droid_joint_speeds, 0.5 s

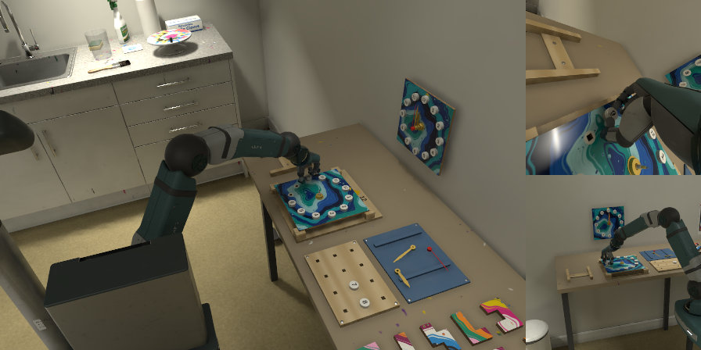R joints 61 26 93 23 -1, 377 -561 29, 0 0 -100, 49 -87 0, 10, tips 18 29 106, 18 63 109, 7 44 68. Torso joints 423. Base. Camera -611 -188 872, 77 -17 -61, -28 -96 -9

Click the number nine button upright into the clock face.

[0.00, 0.01, 0.01, -0.02, -0.01, 0.92, 0.000, 0.000, 0.000, 0.000, 0.000, 0.000, 0.000, 0.000, 0.000, 0.000, 0.000, 0.000, 0.000]
